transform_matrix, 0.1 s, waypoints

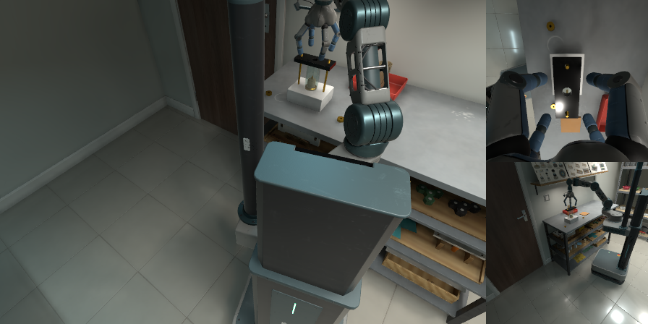R 601 139 1090, 0 0 -100, 49 -87 0, 99, tips 0 -59 157, 59 0 157, 0 59 157, -59 0 157. Base. Camera -452 12 1564, 63 28 -73, 36 -93 -5
matrix: 0.871 0.492 0.000 0.601 0.492 -0.871 0.003 0.139 0.002 -0.002 -1.000 1.090; gripper: 0.099; thumb: 0.000 -0.059 0.157; index: 0.059 0.000 0.157; middle: 0.000 0.059 0.157; ring: -0.059 0.000 0.157
base: 0.000 0.000 0.000

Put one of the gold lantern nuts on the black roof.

matrix: 0.873 0.488 -0.001 0.601 0.488 -0.873 -0.005 0.139 -0.004 0.004 -1.000 1.090; gripper: 0.098; thumb: 0.000 -0.060 0.157; middle: 0.000 0.058 0.157; ring: -0.058 0.000 0.157
